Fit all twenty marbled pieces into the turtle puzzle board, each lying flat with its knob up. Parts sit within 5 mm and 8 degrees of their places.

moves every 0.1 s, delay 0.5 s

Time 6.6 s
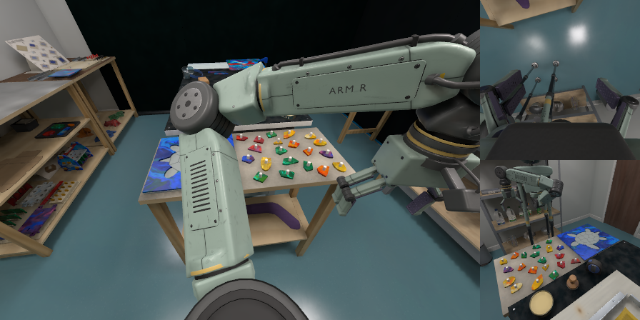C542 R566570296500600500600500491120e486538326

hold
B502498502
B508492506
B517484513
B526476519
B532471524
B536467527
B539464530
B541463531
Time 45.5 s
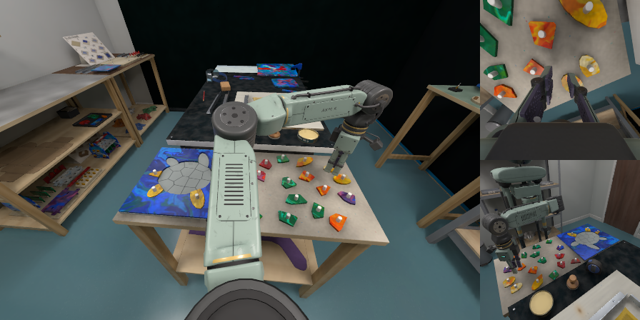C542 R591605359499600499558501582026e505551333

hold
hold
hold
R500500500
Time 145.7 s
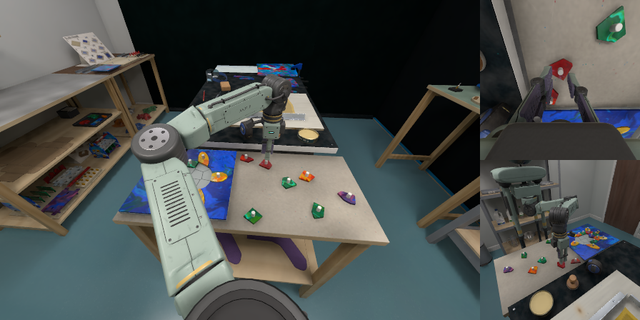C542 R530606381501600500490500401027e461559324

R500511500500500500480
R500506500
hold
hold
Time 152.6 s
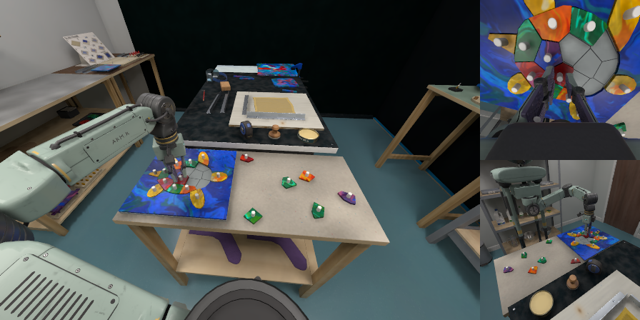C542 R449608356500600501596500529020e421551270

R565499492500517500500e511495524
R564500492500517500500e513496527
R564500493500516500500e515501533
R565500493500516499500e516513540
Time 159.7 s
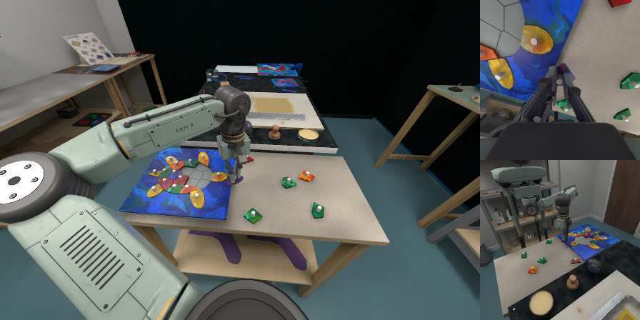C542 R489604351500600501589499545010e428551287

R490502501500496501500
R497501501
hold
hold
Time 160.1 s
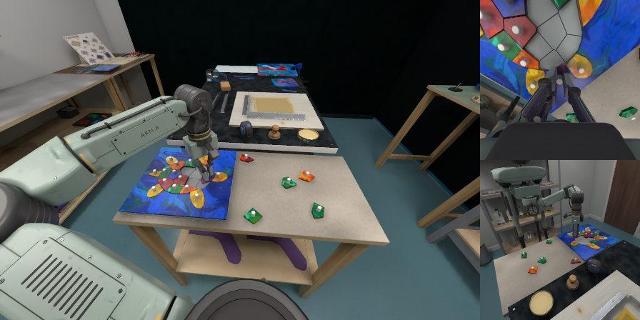C542 R472604353501600500576499564010e423552276

hold
hold
hold
hold
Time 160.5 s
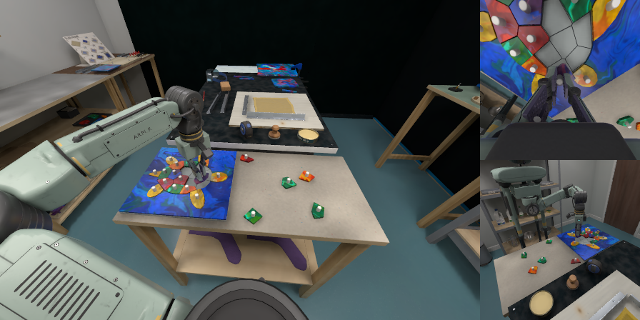C542 R469605353500600500574500567010e423552276

R500504499500503500500
R499508499500505500500
R499512500
R500513500
R500511500
R500509500
R500507499
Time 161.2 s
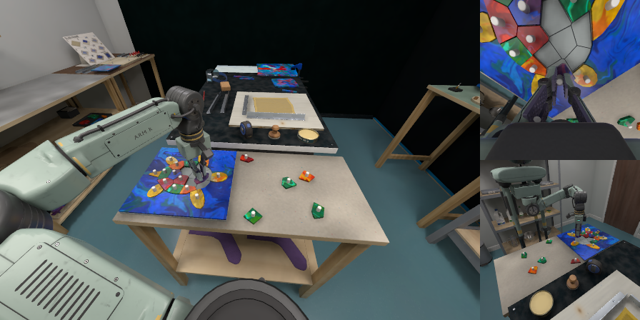C542 R469606353500600500576500565010e422553276

R501505499
R501502499
hold
R500500500
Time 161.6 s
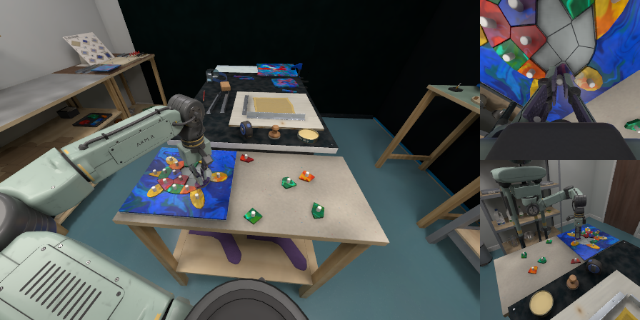C542 R469611353500600500577500564010e422556276

hold
R500500500500501500510
hold
hold
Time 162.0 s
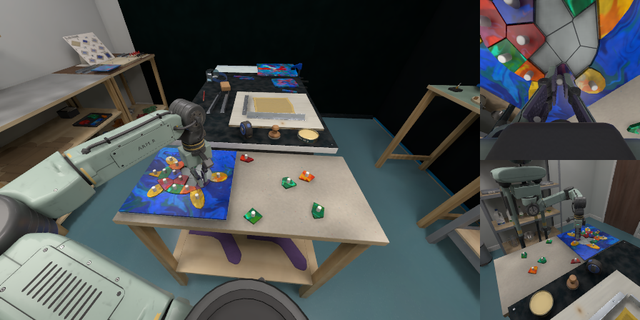C542 R469613352500600500577500564010e421557276

hold
hold
hold
hold
R500498500
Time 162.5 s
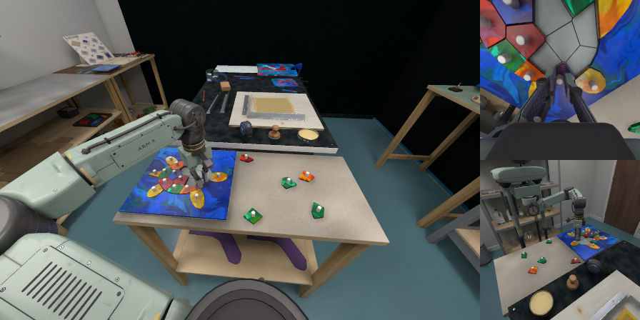C542 R469613352500600500578500563020e421557276

R500495500
R500489500
R501485500500500500507e503489499
R504486500
R511488500500502500500
R527491501500506500500
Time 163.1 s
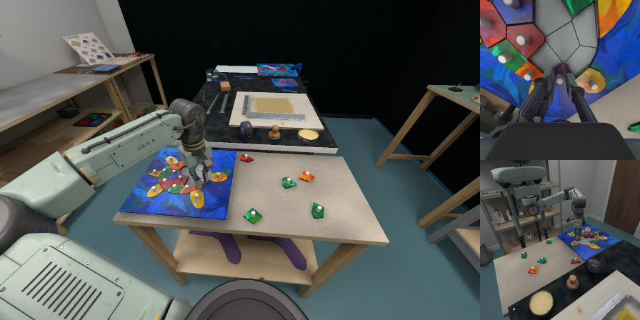C542 R469612352500600500578500563020e422556276

R543494502499510500500
R557497503499513500500e517494534
R564499503500514500500e523492539
R568500503500515500500e527494542
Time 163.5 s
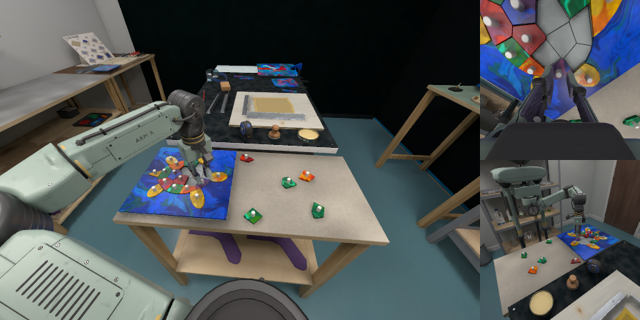C542 R472606353500600501578500562027e423552276

R567500502500515499500e531496542
R567500503500515499500e535497542
R568500503500515499500e539498542
R565501503500514500500e541499539
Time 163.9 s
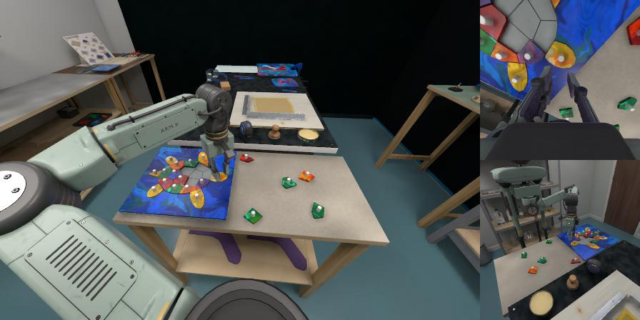C542 R494604353499600500588501548027e430550290

R559502502501513500500e541500534
R551504502501512499500e536502527
R537505502500509499500e527502518
R521504502500505499500e515503510
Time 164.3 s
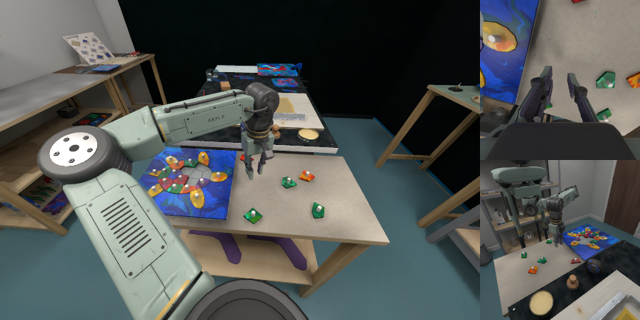C542 R523604355500600500596500527027e446548309

R510503501
R503502500
hold
hold
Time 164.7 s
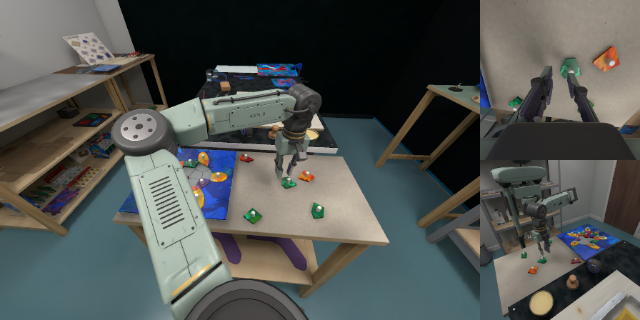C542 R546606355500600500600501509027e462548321

hold
hold
hold
hold
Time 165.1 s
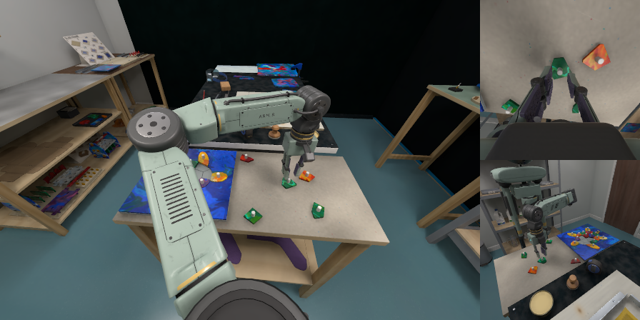C542 R547606355500600500600500508027e464549322

R500504500
R500509500
R500515500
R500519500
R500516500
R500511500500500500481
R500506500
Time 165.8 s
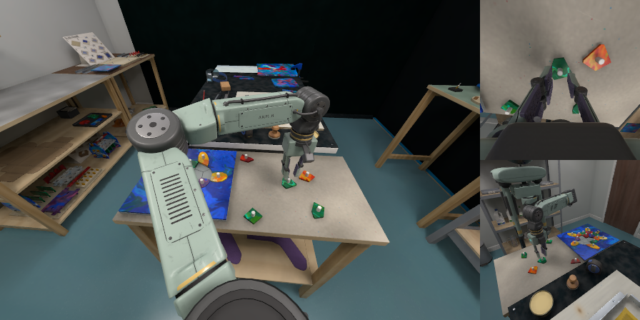C542 R547608355500600500600500508027e463550322

hold
hold
hold
hold
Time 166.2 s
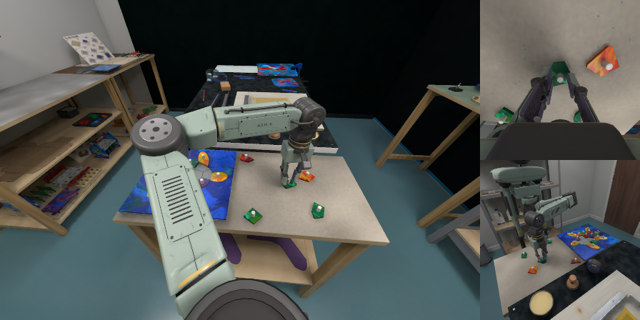C542 R547615355500600500600500509026e463553323

hold
R500500500500500500497
hold
hold
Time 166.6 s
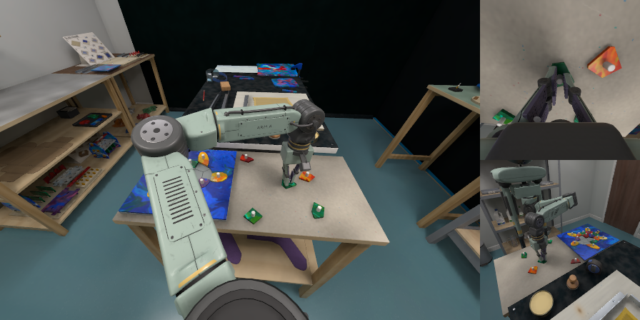C542 R547615355500600500600500508010e463554323

hold
hold
hold
R500497500
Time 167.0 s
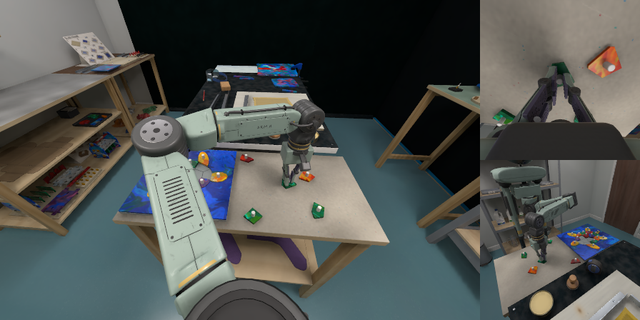C542 R547615355500600500600500508010e463554323

R500493500
R497483501e499489496
R490475502500498500500
R475475503500494500500
R461482505500491500500
R449490507500488500500e467496474
R443496508500486500500e465496470
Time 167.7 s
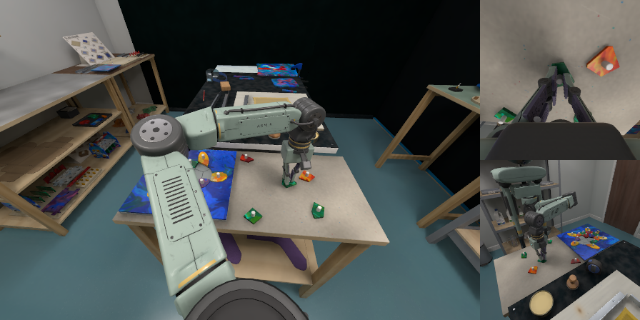C542 R547612356500600500600500508010e463552323

R441499508500485500500
R440500508499485501500
R440500508499486501500e473503471
R440500509500486500500e476501471
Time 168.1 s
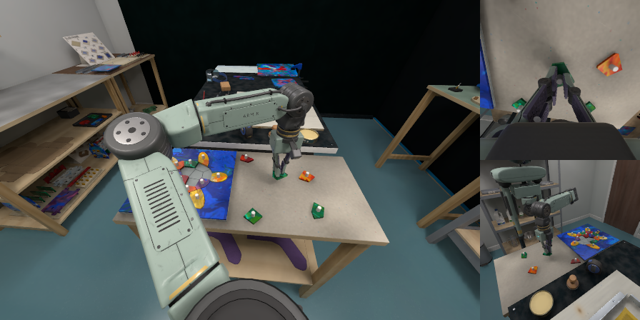C542 R532604358500600500598499521010e452549314

R439500508500485500500e478501471
R441500508500486501500e482503475
R441501508500486501500e485503477
R441501508500486501500e487503479
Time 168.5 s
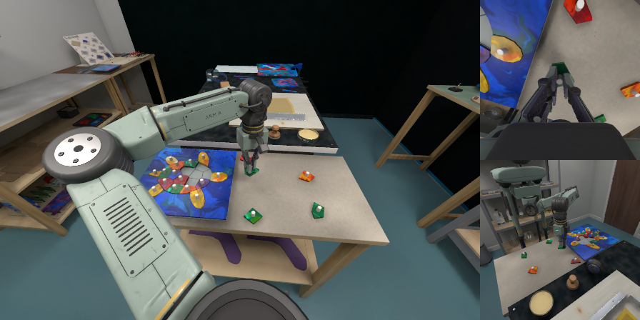C542 R506603361500600500591500541010e439549302

R442500508500486501500e489503482
R445500508500487501500e492503487
R455501507500489501500e494502489
R468503504500492500500e496502493
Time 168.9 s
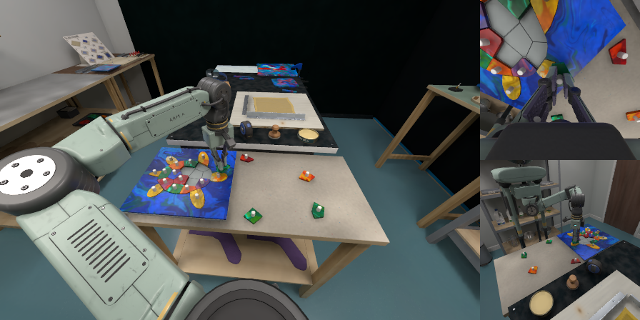C542 R480603365501600500580500560010e430551290

R481503503500495500500
R492502502
R497501501
R499500500501500501500
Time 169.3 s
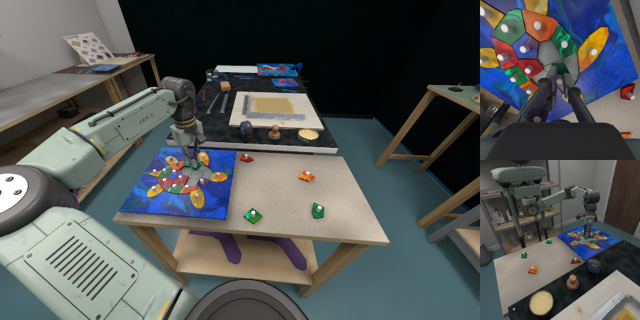C542 R458604368500600500567500574010e426552284

hold
hold
hold
hold
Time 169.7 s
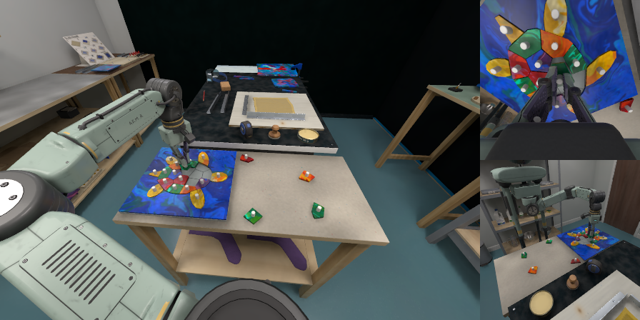C542 R452605369500600500564500577010e425553283

hold
R500504500500499500500
R500509500
R500512500500499500500
R500513499
R500511499
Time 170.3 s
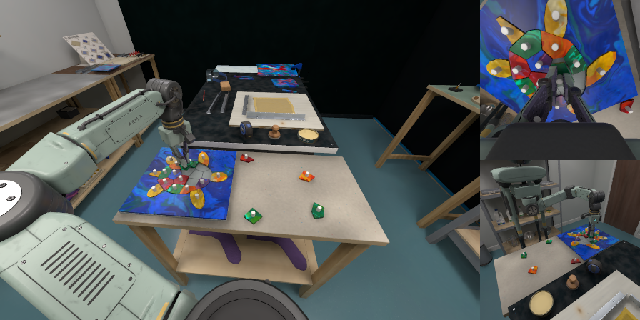C542 R452605369500600501564500577010e425553283

R500509500
R500507500
R499505500
R499502500
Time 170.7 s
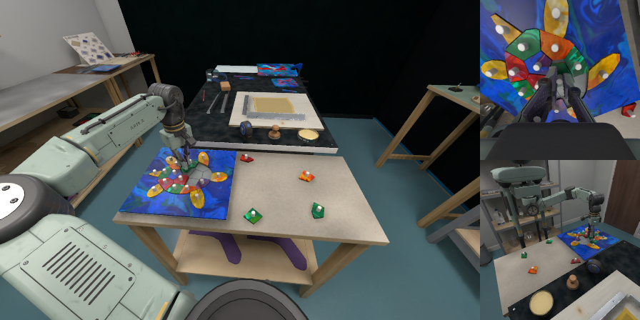C542 R452609369500600501563500578010e425555283

hold
hold
R500500500500501500510
hold
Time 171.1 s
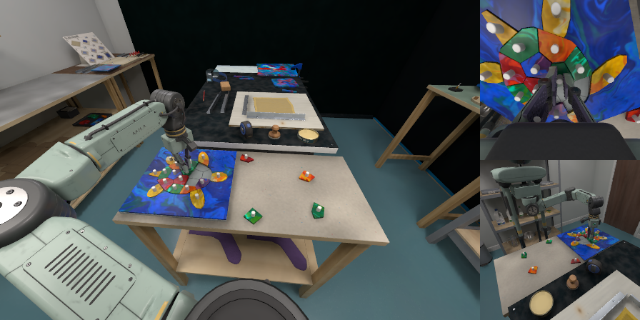C542 R452613369500600501563500578010e424557283

hold
hold
hold
hold
R500499500
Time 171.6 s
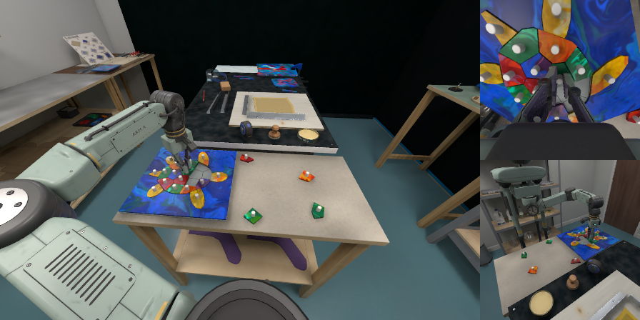C542 R452613369500600501563500577017e424557283

R500497500
R500492500
R500487500e503491501
R502485500499500500507e504489501
R506487498
R518490494
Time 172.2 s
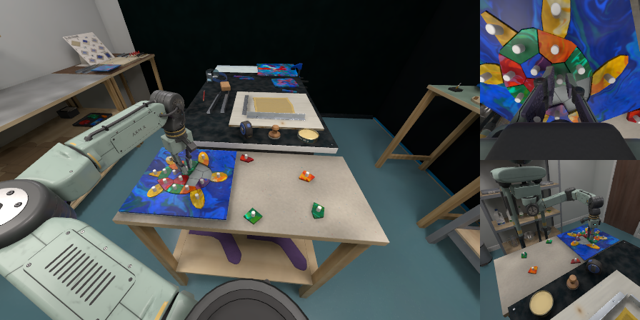C542 R452612369500600501563500577020e424557283

R533493488500501500500
R548495482500502500500e503491500
R558497478500503500500e505490503
R562499477500503500500e507490508
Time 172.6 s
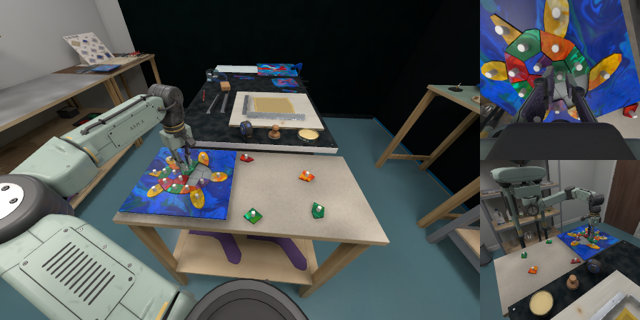C542 R452607369500600500563500577022e425553283

R563500476500503499500e509491512
R564500476500503499500e512491516
R564500476e513505526
R563500477499502499500e515509531
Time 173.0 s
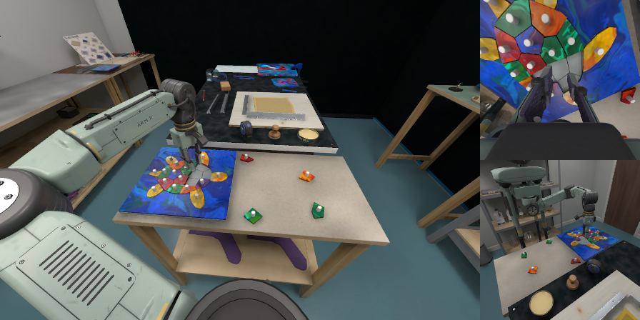C542 R468604363499600500565500576027e427550283

R564501477499503499500e522499532
R563500477500503499500e528492531
R564500475500503500500e532503539
R564500476499503499500e536507541
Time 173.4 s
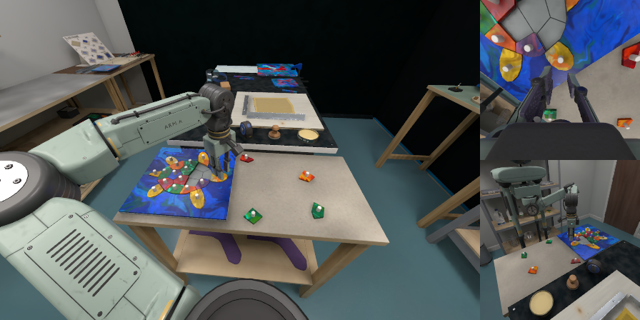C542 R495604353499600501568500573027e431548291

R562500478499503499500
R560501477500503499500e545497533
R559502478e548508535
R553503481500502499500e546509530
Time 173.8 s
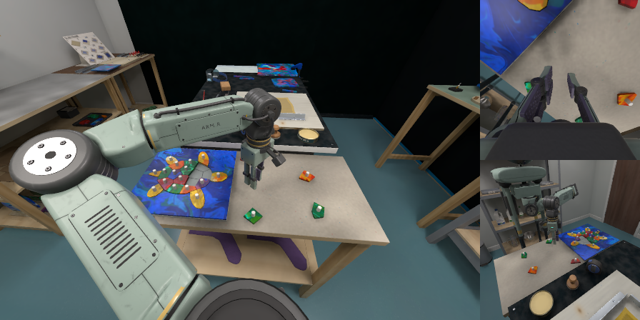C542 R525604341499600501571500570027e443547306

R542504485e538503520
R528504489500502499500e526497510
R515503494e514499505
R506502498
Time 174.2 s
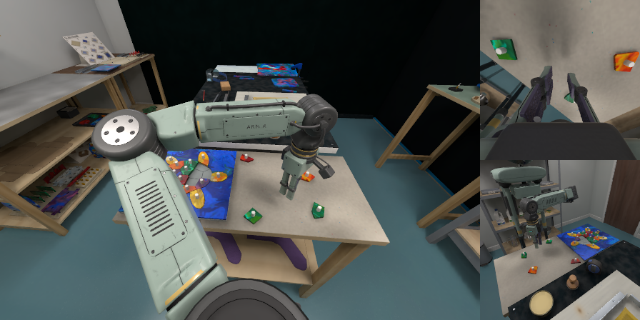C542 R548604332499600500574500568027e462548321

hold
R500501500
R500500500500500500500
hold
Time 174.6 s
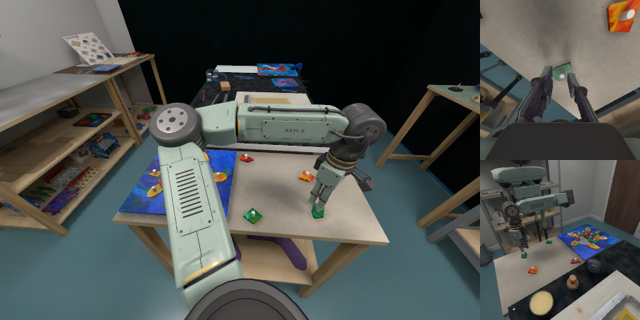C542 R564606326499600500575500566027e475548327

hold
hold
hold
R500504501
R499509501
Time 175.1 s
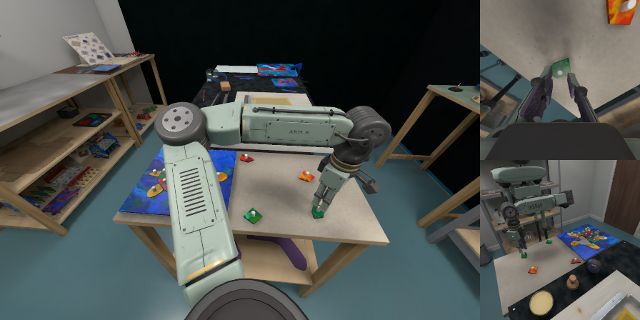C542 R565606326500600500575500566027e475549327

R499515501
R500519500
R500517500
R500511500500500500481
R500506500
hold
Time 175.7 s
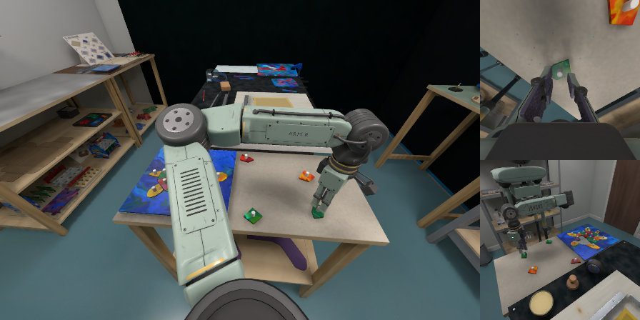C542 R565610326500600500575500566027e475550328

hold
R500500500
hold
R500500500500500500497
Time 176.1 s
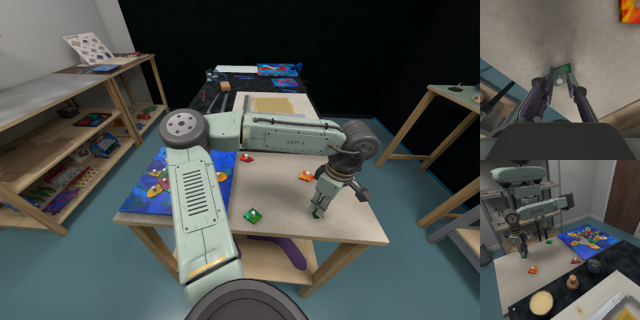C542 R565615326500600500575500566015e475553328

hold
hold
hold
hold
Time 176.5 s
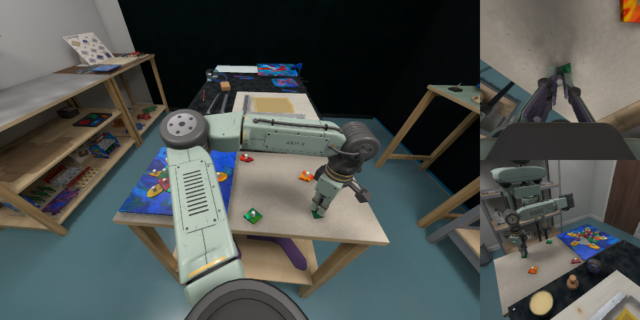C542 R565615326500600500575500566010e475553328

R500497500
R499493500
R497483501500502500500
R493475503500506500500
R482476508500516500500e483497492
R470482513500525500500e472504489
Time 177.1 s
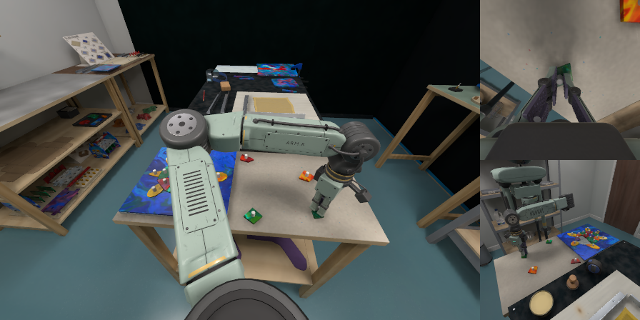C542 R565615326500600500575500566010e475553328

R460490516500533500500e464514487
R456497517500537500500e463521486
R453499519500539501500e462517482
R453500519500539501500e464507477
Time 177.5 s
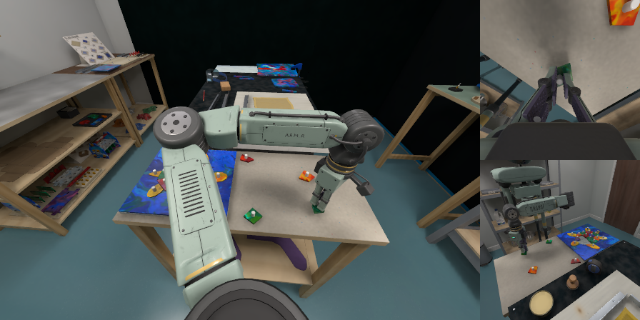C542 R561606328500600500582500557010e471551326

R454500519500540501500e466503475
R454500519500540501500e469501474
R453500519500540501500e470499472
R454501518500539500500e475498473
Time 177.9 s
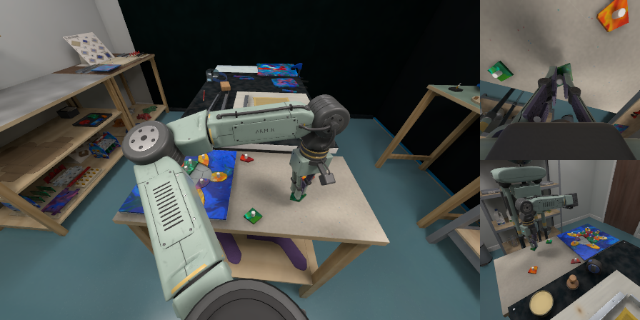C542 R543603335501600500600499509010e455558320

R454500518500539500500e478498474
R455500518501539501500e480499475
R454500518501539501500e483503478
R454500519500539501500e485498478
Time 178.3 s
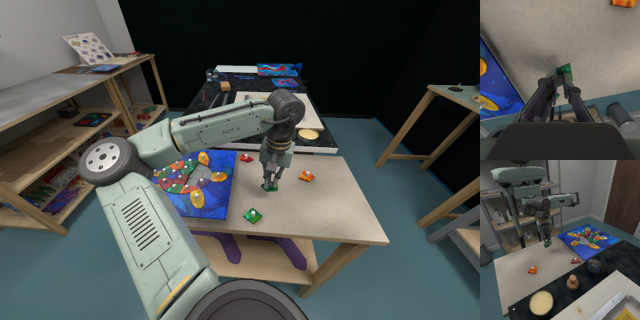C542 R523603343500600500588500452010e441559308

R454500519500540500500e488499481
R455500518500539500500e489506485
R456501517501538500500e492499486
R459501517501535501500e494497488
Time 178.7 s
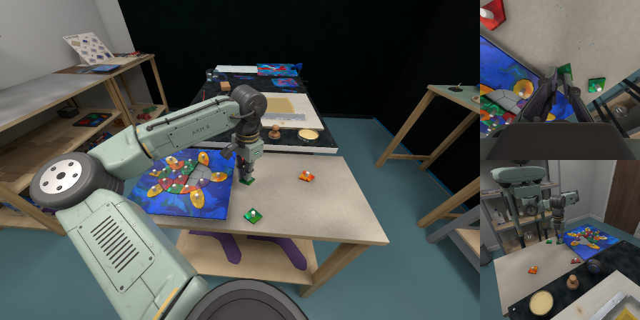C542 R503603351500600500548500412010e432559298

R466501514501530501500e496502493
R475502510500523500500e497507497
R485502506500514500500
R493501503501506501500
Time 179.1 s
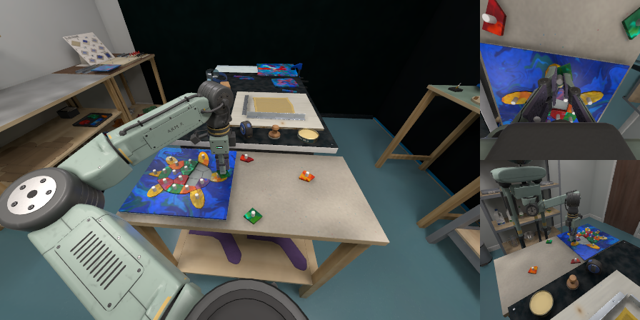C542 R484604359501600499493500400010e427560290

R498501501501502501500
hold
hold
hold
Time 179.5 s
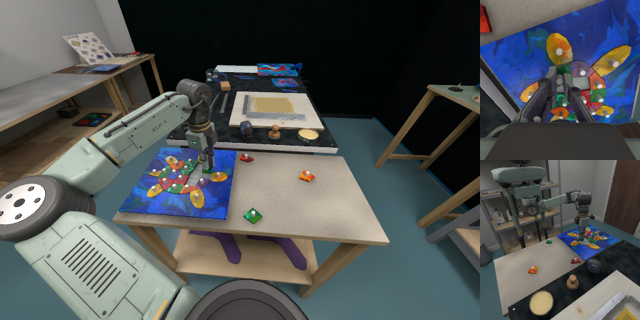C542 R472604364501600499459500409010e426561288

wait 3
R501504500500502500500
R501508500500504500500
R500511500
R500513500
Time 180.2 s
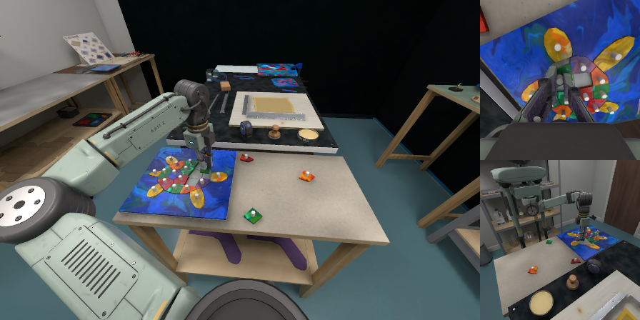C542 R472605364500600500458500409010e426561288

R500512500
R500509500
R501506500
R501505500500501500500
R501503500
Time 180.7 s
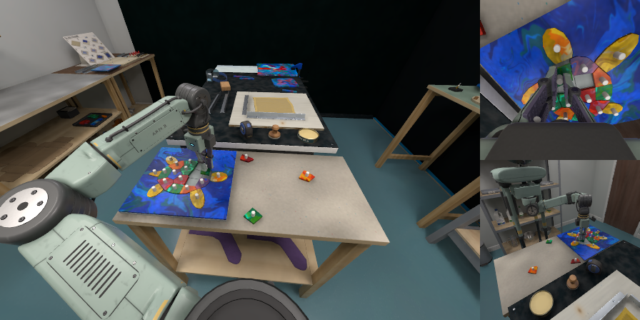C542 R472608364500600500455500411010e425564288

hold
hold
hold
R500500500500500500510
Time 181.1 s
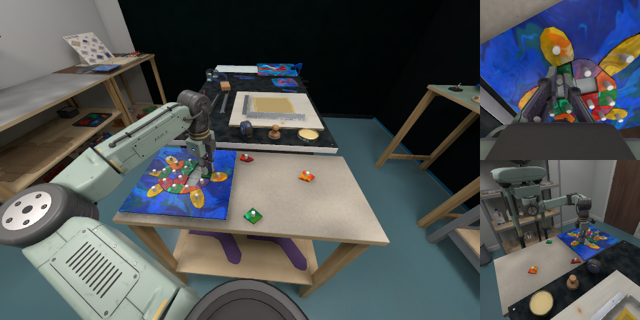C542 R472612364500600500455500411010e425566288

hold
hold
hold
hold
hold
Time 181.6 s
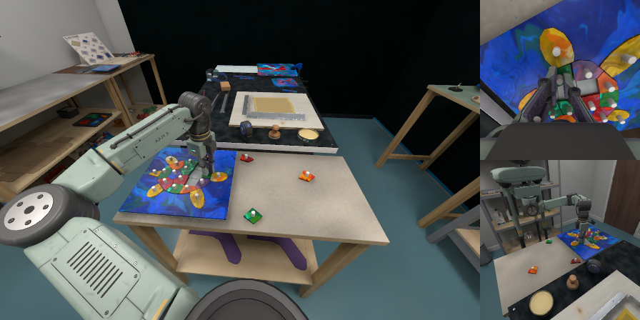C542 R472612364500600500454500411010e425566288

hold
hold
R500499500
R500496500
